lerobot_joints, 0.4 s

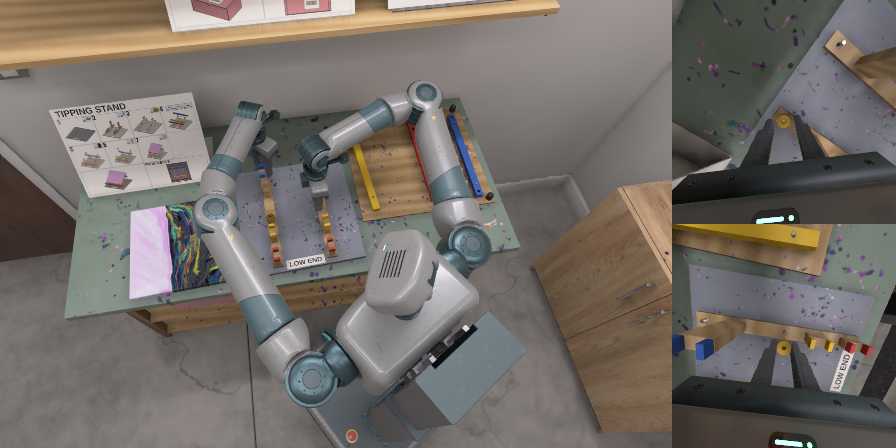R joints 101 33 -93 119 -80 88 -157, 503 -111 85, 0 0 -100, -89 45 0, 25. L joints 99 -1 -101 53 104 -87 160, 724 -55 71, -1 0 -100, -96 -29 0, 38. Torso joints 606. Base. Camera -43 283 1228, 35 -30 -89, -63 -77 1
{"right_j1.pos": 101.1, "right_j2.pos": 32.7, "right_j3.pos": -93.0, "right_j4.pos": 118.9, "right_j5.pos": -80.4, "right_j6.pos": 88.0, "right_j7.pos": -157.4, "right_grip.pos": 20, "left_j1.pos": 99.2, "left_j2.pos": -1.5, "left_j3.pos": -100.7, "left_j4.pos": 53.1, "left_j5.pos": 103.9, "left_j6.pos": -86.9, "left_j7.pos": 160.1, "left_grip.pos": 30, "t1.pos": 606.2, "forward.pos": 0.0, "left.pos": 0.0, "turn_left.pos": 0.0}

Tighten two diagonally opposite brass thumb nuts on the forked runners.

{"right_j1.pos": 101.1, "right_j2.pos": 32.7, "right_j3.pos": -93.0, "right_j4.pos": 119.0, "right_j5.pos": -80.4, "right_j6.pos": 88.0, "right_j7.pos": -157.3, "right_grip.pos": 0, "left_j1.pos": 99.2, "left_j2.pos": -1.2, "left_j3.pos": -100.7, "left_j4.pos": 53.3, "left_j5.pos": 103.8, "left_j6.pos": -86.9, "left_j7.pos": 160.1, "left_grip.pos": 30, "t1.pos": 606.3, "forward.pos": 0.0, "left.pos": 0.0, "turn_left.pos": 0.0}
